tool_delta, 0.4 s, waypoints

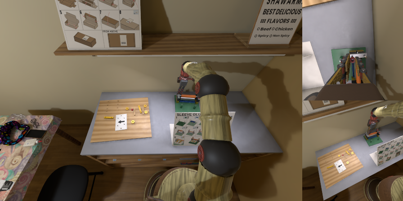R 258 757 689, 0 100 6, 9 -6 99, 17. Base. Camera 932, 0 79 61, 100 0 0

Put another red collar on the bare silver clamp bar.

R491499514501500500483 B500500500
